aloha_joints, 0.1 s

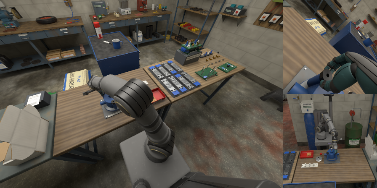R joints -42 20 -19 101 -21 30 47, 526 185 130, -2 2 -100, 100 -9 -3, 22, tips 12 21 104, 21 55 106, 5 57 105. Torso joints 513. Base. Camera 8 125 660, 56 -28 -78, -45 -89 0
[-0.732, 0.357, -0.327, 1.762, -0.370, 0.521, 0.826, 0.28, 0.012, 0.021, 0.104, 0.021, 0.055, 0.106, 0.005, 0.057, 0.105, 0.513, 0.000, 0.000, 0.000]

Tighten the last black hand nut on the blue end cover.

[-0.957, 0.554, -0.516, 1.531, -0.430, 0.936, 1.464, 0.10, 0.014, 0.035, 0.100, 0.019, 0.046, 0.103, 0.005, 0.049, 0.103, 0.513, 0.000, 0.000, 0.000]
